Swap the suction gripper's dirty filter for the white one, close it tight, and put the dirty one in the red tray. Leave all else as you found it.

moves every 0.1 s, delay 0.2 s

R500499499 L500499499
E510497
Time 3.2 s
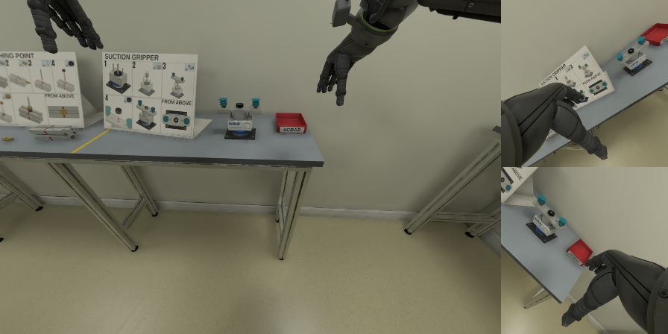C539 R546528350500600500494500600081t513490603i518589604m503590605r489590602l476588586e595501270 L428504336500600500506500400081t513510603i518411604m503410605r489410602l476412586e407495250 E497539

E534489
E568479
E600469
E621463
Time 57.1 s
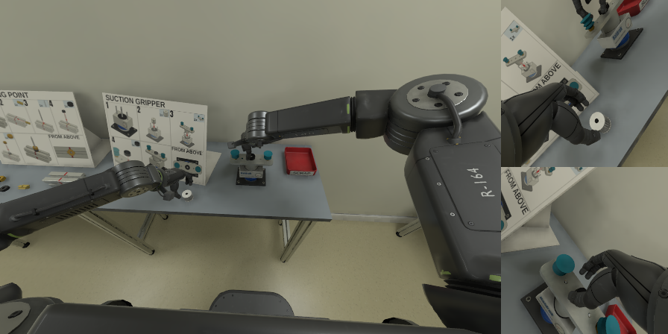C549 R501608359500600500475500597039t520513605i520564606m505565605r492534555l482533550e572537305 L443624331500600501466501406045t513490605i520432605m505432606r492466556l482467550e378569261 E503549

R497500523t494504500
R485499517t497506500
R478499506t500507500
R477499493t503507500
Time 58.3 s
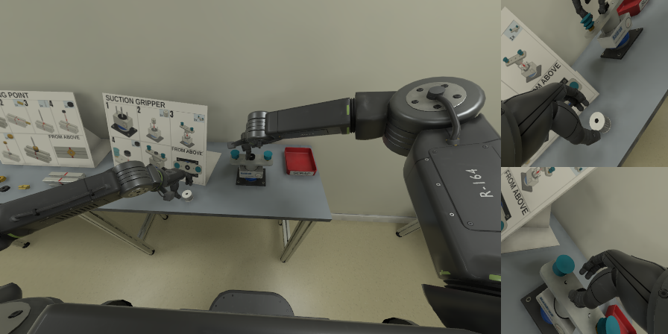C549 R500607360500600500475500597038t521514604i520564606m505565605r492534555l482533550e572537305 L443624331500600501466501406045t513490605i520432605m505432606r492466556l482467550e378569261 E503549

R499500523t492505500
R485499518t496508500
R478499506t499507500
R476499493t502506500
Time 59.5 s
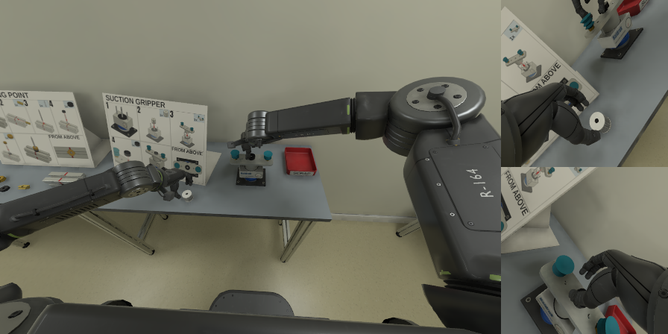C549 R500607360500600500475500597038t521514605i520564606m505565605r492534555l482533550e572537305 L443624331500600501466501406045t513490605i520432605m505432606r492466556l482467550e378569261 E503549

R499500523t492504500
R486500517t496507500e478503505
R478499506t499508500
R477499493t502507500
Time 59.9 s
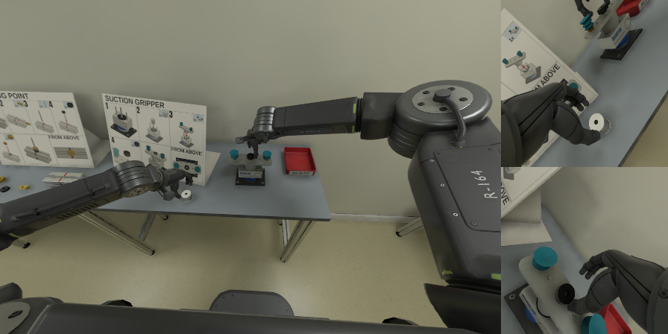C549 R503607366500600500475500597045t510507605i520564606m505565605r492534555l482533550e569539306 L443624331500600501466500406045t513490605i520432605m505432606r492466556l482467550e377569261 E503549

R482499482t506504500
R491499475t508500500
R504500472t508495501
R518500472t505491501
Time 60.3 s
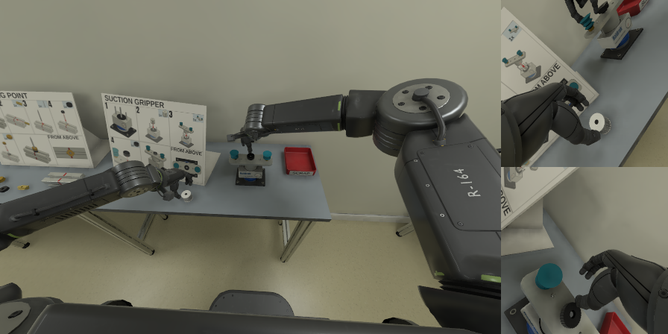C549 R496607365500600500475500597030t508522603i520564606m505565605r492534555l482533550e565537306 L443624331500600501466500406045t513490605i520432605m505432606r492466556l482467550e378569260 E503549

R523500478t502489501
R519499486t498491501
Rt497496500
Rt497500500
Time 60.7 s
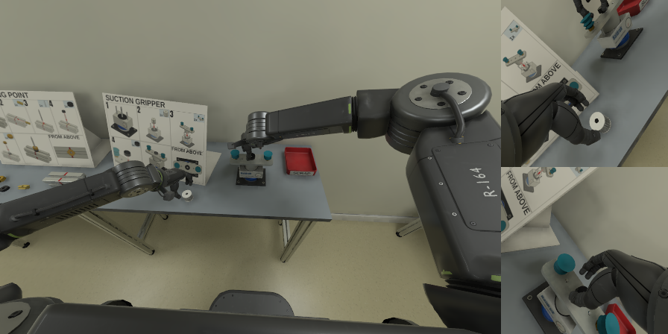C549 R501607357500600501475499597038t516514604i520564606m505565605r492534555l482533550e572535305 L443624331500600501466501406045t513490605i520432605m505432606r492466556l482467550e378569261 E503549

Rt498502500
hold
R502500501
R507500510
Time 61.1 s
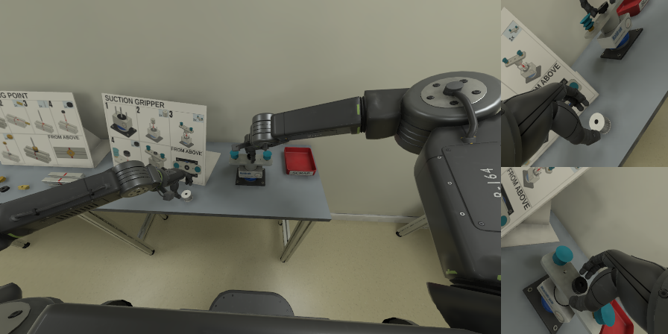C549 R502607356500600500475500597039t513513604i520564606m505565605r492534555l482533550e572535304 L443624331500600501466500406045t513490605i520432605m505432606r492466556l482467550e378569261 E503549

R510501521
R508500527
R501500527
R490499522t501505500
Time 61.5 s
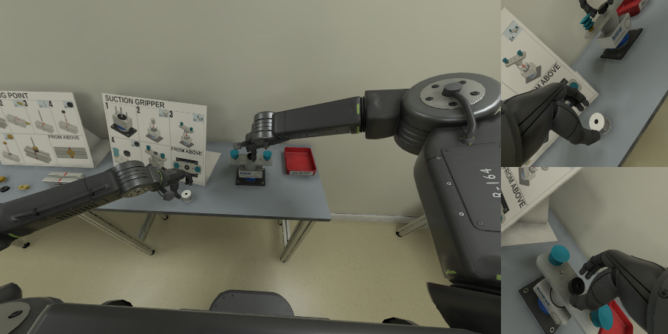C549 R503607361500600500475500597041t513511605i520564606m505565605r492534555l482533550e572537305 L443624331500600501466500406045t513490605i520432605m505432606r492466556l482467550e378569261 E503549

R481500513t502506500
R477499500
R478499489t503502500
R487499479t503499500
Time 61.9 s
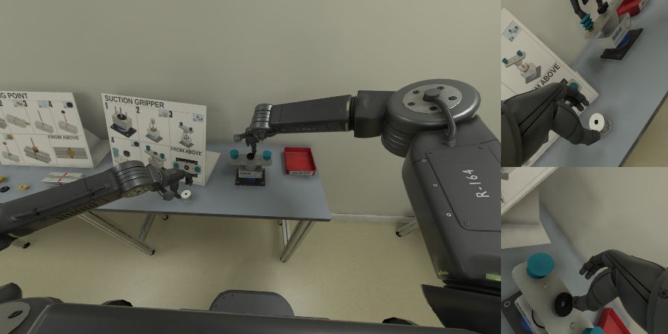C549 R500607368500600500475500597037t510515604i520564606m505565605r492534555l482533550e566539306 L443624331500600501466500406045t513490605i520432605m505432606r492466556l482467550e378569261 E503549

R498499475t503497500
R512499478t501496500
R521499485t499494500
R525500497t496493501
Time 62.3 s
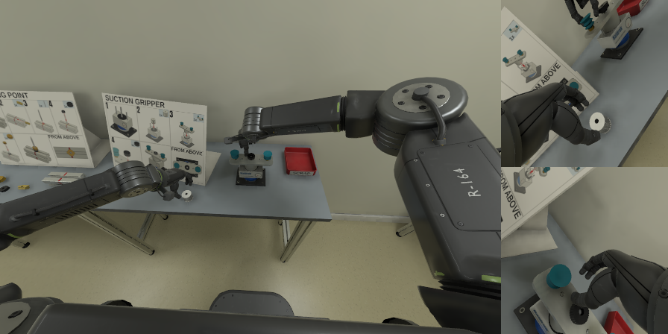C549 R497607362500600500475500597033t516519604i520564606m505565605r492534555l482533550e567537306 L443624331500600501466500406045t513490605i520432605m505432606r492466556l482467550e378569261 E503549

R524500508t493493501
R517500518t490497500
R506500524t489504499
R492500522t493509499
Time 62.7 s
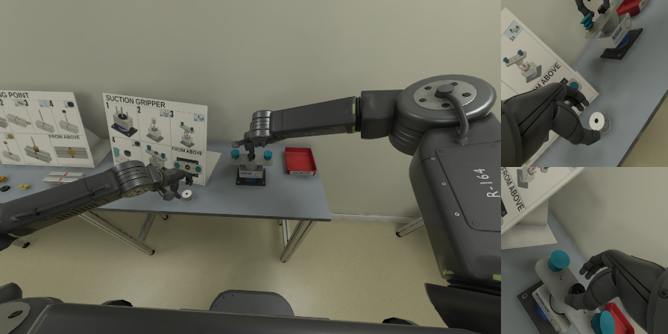C549 R503607361500600500476500597046t518506605i520564606m505565605r492534555l482533550e572537305 L443623332500600501466501406045t513490605i520432605m505432606r492466556l482467550e378569262 E503549

R481499513t498508500
R477498500t500506500
R479498488t502504500
R488499479t504501500e494495500
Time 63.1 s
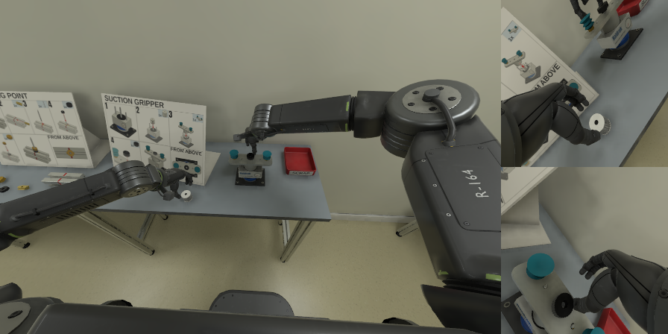C549 R500607367500600500475500597038t507514604i520564606m505565605r492534555l482533550e566539306 L443624331500600500466500406045t513490605i520432605m505432606r492466556l482467550e378569260 E503549

R499500475t505498501e503491498
R512500478t504494501
R521500484t502490502
R526501496t498487502
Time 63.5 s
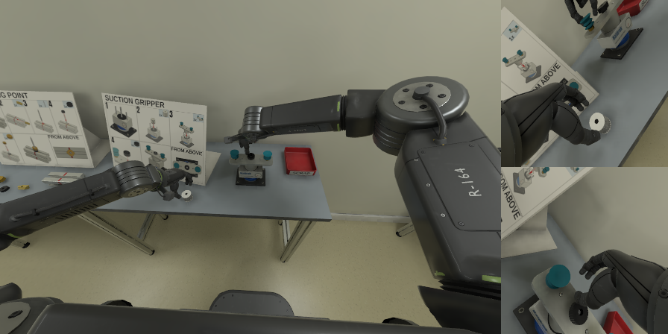C549 R496607362500600500475500597028t513524603i520564606m505565605r492534555l482533550e567536305 L443624331500600501466500406045t513490605i520432605m505432606r492466556l482467550e378569261 E503549

R526501508t494487501
R518500519t489492500
R506500524t489500499
R492499521t493505499
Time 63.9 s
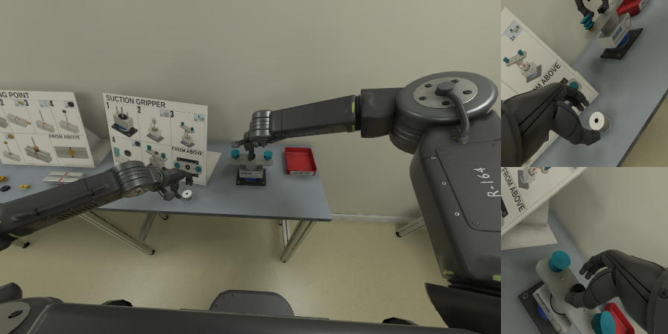C549 R503607361500600500476500597046t518506605i520564606m505565605r492534555l482533550e572536305 L443624332500600501466501406045t513490605i520432605m505432606r492466556l482467550e378569262 E503549

R481499513t497506500
R478499500t500506500
R479499488t504505500
R487499479t507503501
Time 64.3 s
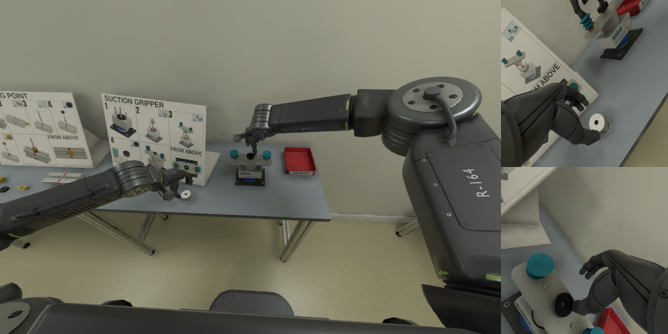C549 R500607367500600500475500597042t505511604i520564606m505565605r492534555l482533550e566538306 L443624331500600501466500406045t513490605i520432605m505432606r492466556l482467550e378569260 E503549

R497500474t509498501
R511500477t507493502
R521500482t503491501
R521500485t500493501
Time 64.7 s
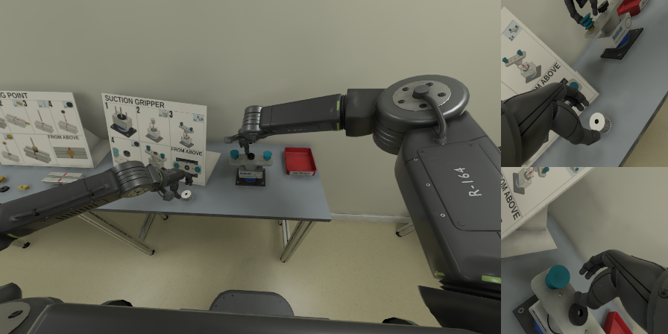C549 R496607362500600500475500597032t514520604i520564606m505565605r492534555l482533550e567536305 L443624331500600501466500406045t513490605i520432605m505432606r492466556l482467550e378569261 E503549

R516500487t497496500
R508499490t497499500
R503499493t498502500
hold
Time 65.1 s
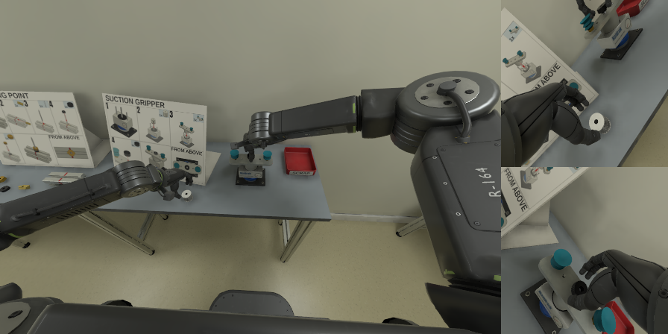C549 R501607357500600500475500597041t515511605i520564606m505565605r492534555l482533550e571535304 L443624331500600501466500406045t513490605i520432605m505432606r492466556l482467550e377569261 E503549

hold
hold
hold
Rt499506500i500494500m501495501
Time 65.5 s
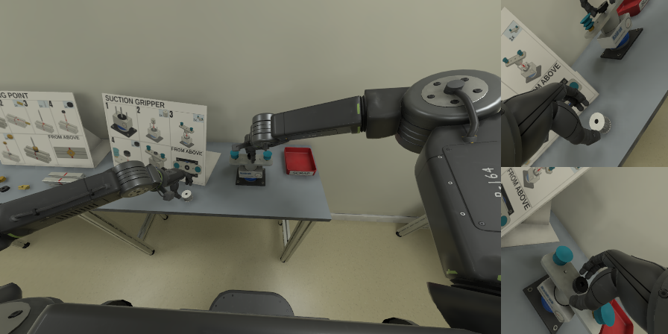C549 R502607356500600500475500597039t513513605i520564606m505565605r492534555l482533550e572535304 L443624331500600501466500406045t513490605i520432605m505432606r492466556l482467550e378569261 E503549

Rt499512500i500488500m501489501
Rt500512500i500487500m500488500
Rt500504499i500497499m500497499
Rt501508497i499497498m500498498r500500499l500500499
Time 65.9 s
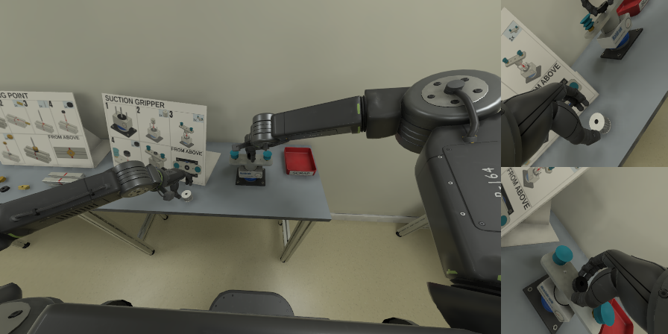C549 R502607356500600500475500597023t512521605i520556606m506557606r492534555l482533550e572535304 L443624331500600501466500406045t513490605i520432605m505432606r492466556l482467550e378569261 E503549

Rt501514495i498494497m500496497r500500497l500500498
Rt502516496i499492498m500494498l501500498
Rt501514496l501500498
R501495499t501509498i499494499m500496499r500500498l501500498
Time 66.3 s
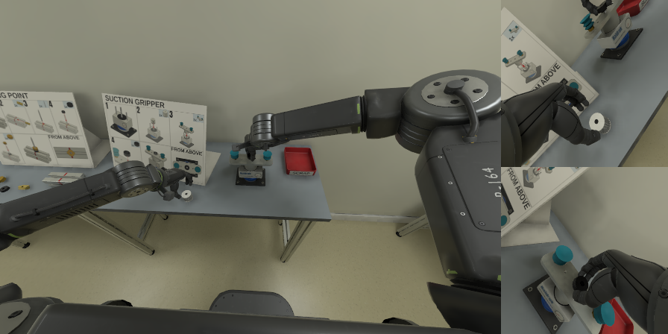C549 R502607356500600500475500597022t512523604i520557605m506557605r492534553l482533549e572535304 L443624331500600501466500406045t513490605i520432605m505432606r492466556l482467550e378569261 E503549

R501488499r500500498l500500498
R502476497r500500498l500500498
R504464493500501500500i499493498r500500498l500500498
R511462483500502500500
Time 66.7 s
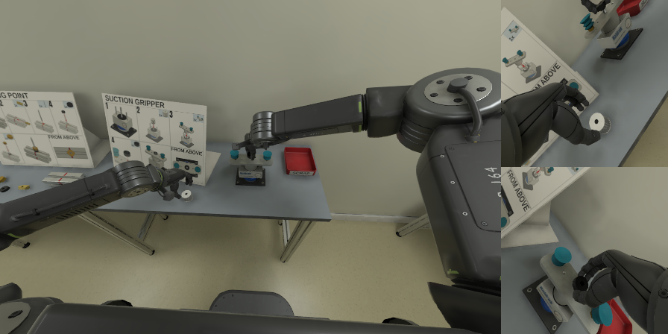C549 R502604356500600500475500597022t512522604i520557605m506557605r492534551l482533546e573533303 L443624331500600501466500406045t513490605i520432605m505432606r492466556l482467550e378569261 E503549

R522471466499504500500r500500498l500500498e524475483
R531484453499506500500t501511497m499495498l500501498
R537493444499507500500t502512497i499493498r499501498
R538500442500508500500t502514496i499492498m499494498
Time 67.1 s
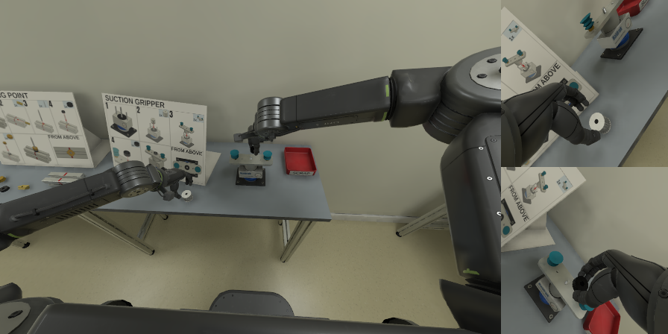C549 R507594348500600500479500598022t512522604i520556605m506556605r492534549l482533544e580525299 L443624331500600501466500406045t513490605i520432605m505432606r492466556l482467550e378569261 E503549

R538506442499508500500l500501499
R531520452499508500500t501514496r500501499
R521539467499508500500
R511556482499508499500e496529515
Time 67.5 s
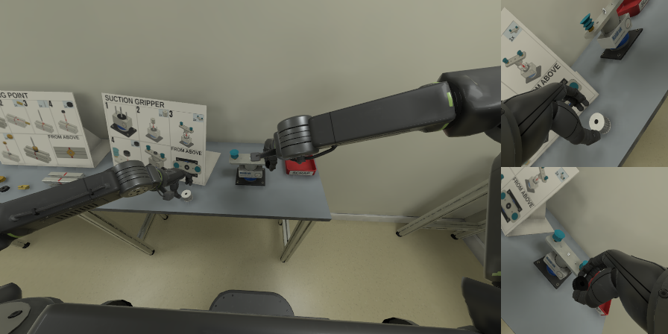C549 R519595330499600501488499599021t513523604i520557605m505556605r491535547l482535543e591523292 L443623332500600501466500406045t513490605i520432605m505432606r492466556l482467550e377569261 E503549

R505565492499508499500e485538522
R502566497499507500500e484542521
R501563498500507500500e484544519
R501555498500506500500e485540515
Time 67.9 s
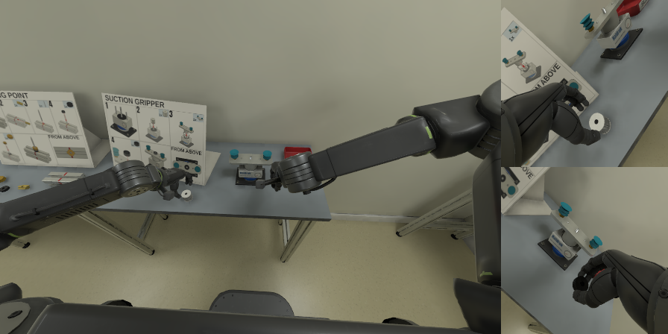C549 R521615326500600500497500600021t512523604i520557605m505556605r492535547l482535543e589534298 L443624332500600501466500406045t513490605i520432605m505432606r492466556l482467550e378569261 E503549

R501544498500505500500
R501533498500504500500
R500525498
R501517498501502500500
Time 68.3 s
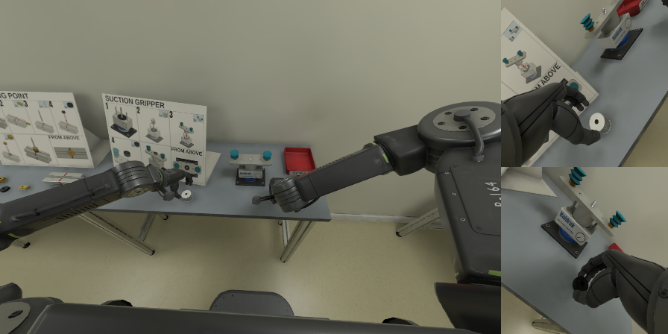C549 R522631326500600499503501600021t512523604i520557605m505556605r492535547l482535543e585546302 L443624331500600501466500406045t513490605i520432605m505432606r492466556l482467550e378569261 E503549

hold
R501503499
hold
hold
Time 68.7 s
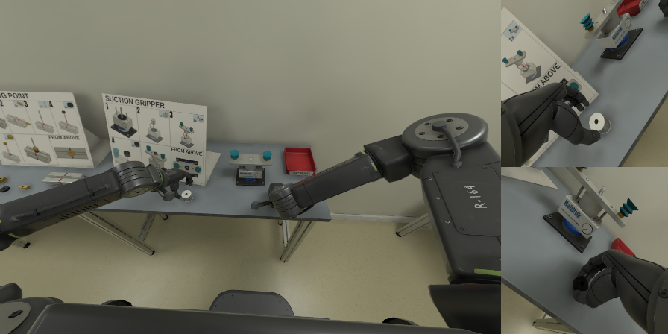C549 R522636326500600500505500600021t512523604i520557605m505556605r492535547l482535543e584550302 L443624331500600501466500406045t513490605i520432605m505432606r492466556l482467550e378569261 E503549

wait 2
Rt500510498i499493499m500496499r500501500
Rt500503500i500498500m500499500
R501498499t500499500i500501500m500501500r500499500
R501496499m500501500r500499500
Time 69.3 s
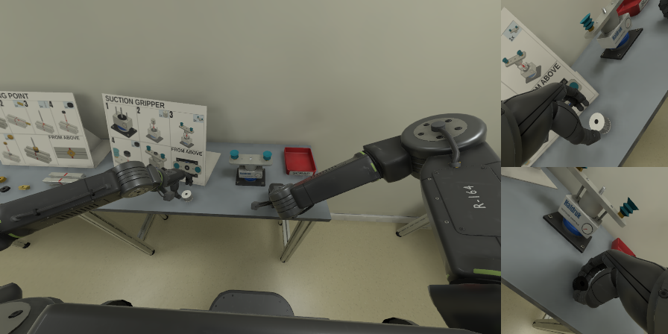C549 R521636326500600500505500600022t512522604i520557606m505556605r492536547l482535543e584550303 L443624331500600501466500406045t513490605i520432605m505432606r492466556l482467550e378569261 E503549

R501488499t500499500i500502500m500502500
R501478499t500498500i500503500m500502500
R501461499t500494500i500506500m500506500r500500501l500500501
R500447499t501489500i500511500m500511500r500499503l501498502
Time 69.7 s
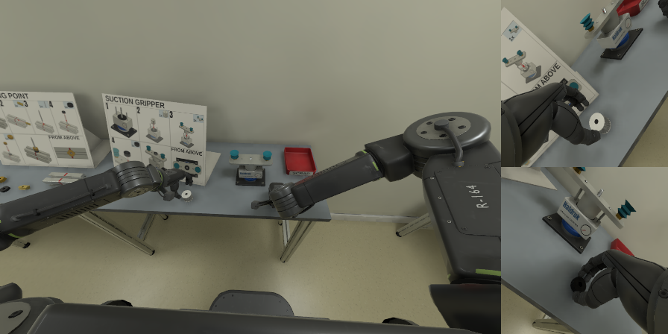C549 R522633326500600500505500600026t512520604i520559606m505559605r492535547l482535543e584548302 L443624331500600501466500406045t513490605i520432605m505432606r492466556l482467550e378569261 E503549

R500436499t501485500i500514500m500515500l500499504
R500431500i500511500r500499506l500499503e511453483
R497431504e507455483
R492435512t500497500m501503500l500500503e497452484
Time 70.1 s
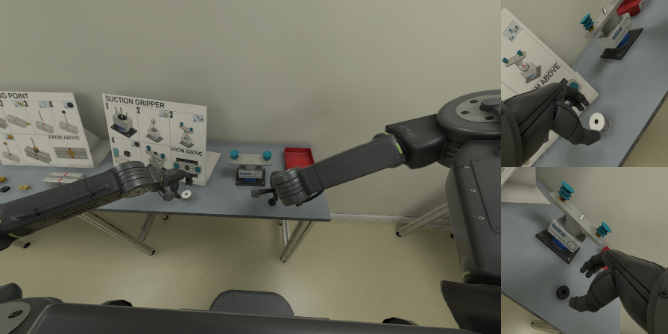C549 R521614326500600500505500600054t513506605i520573606m505573605r492534551l482533546e588535298 L443624331500600501466500406045t513490605i520432605m505432606r492466556l482467550e378569261 E503549

R482452527r500500502e481461494
R472471542e466478506
R465487553r500500501l500500501e459495515
R462497558500500501500l501499501e457510520
